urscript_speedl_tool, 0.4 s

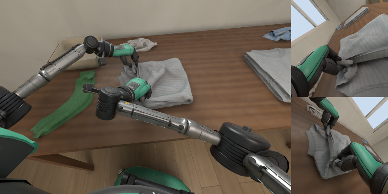R -44 398 300, 12 96 24, 44 -27 86, 1, tips 14 34 124, 20 51 126, 2 50 126, -12 47 121, -28 48 109. L -68 396 492, 34 93 14, -87 37 -33, 1, tips 14 -32 124, 20 -49 125, 2 -48 126, -12 -47 122, -28 -49 110. Base. Head 15 45. Camera 1250, -3 81 59, 100 4 0

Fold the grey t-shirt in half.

speedl(in_tool([0.007, -0.005, 0.006, 0.00, 0.00, 0.00]), a=5) # right
rq_move(255) # right
set_thumb([0.000, 0.000, 0.000]) # right
set_index([0.000, 0.000, 0.000]) # right
set_middle([0.000, 0.000, 0.000]) # right
set_ring([0.000, 0.000, 0.000]) # right
set_little([0.000, 0.000, 0.000]) # right
speedl(in_tool([-0.001, 0.009, 0.003, 0.00, 0.00, 0.00]), a=5) # left
rq_move(255) # left
set_thumb([0.000, 0.000, 0.000]) # left
set_index([0.000, 0.000, 0.000]) # left
set_middle([0.000, 0.000, 0.000]) # left
set_ring([0.000, 0.000, 0.000]) # left
set_little([0.000, 0.000, 0.000]) # left
set_base([0.000, 0.000, 0.000])
set_head([0.00, 0.00])
